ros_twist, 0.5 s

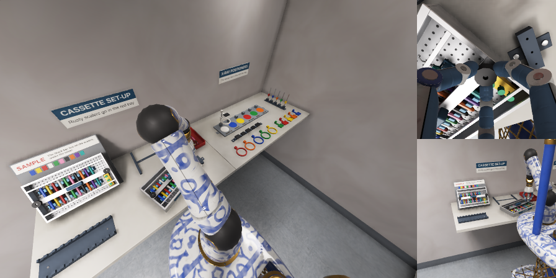R 478 -131 60, 0 0 -100, -88 -48 0, 21, tips 0 -19 146, 15 9 146, -16 9 146. Base. Camera 3 99 733, 55 -45 -71, -64 -77 0

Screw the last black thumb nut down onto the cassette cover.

twist: {linear: {x: 0.001, y: 0.002, z: 0.001}, angular: {x: 0.00, y: -0.02, z: -0.01}}
gripper: {position: 0.025}
thumb: {thumb_x: 0.000, thumb_y: -0.035, thumb_z: 0.015}
index: {index_x: 0.045, index_y: 0.023, index_z: 0.026}
middle: {middle_x: -0.041, middle_y: 0.025, middle_z: 0.024}
cmd_vel: {linear: {x: 0.000, y: 0.000}, angular: {z: 0.000}}
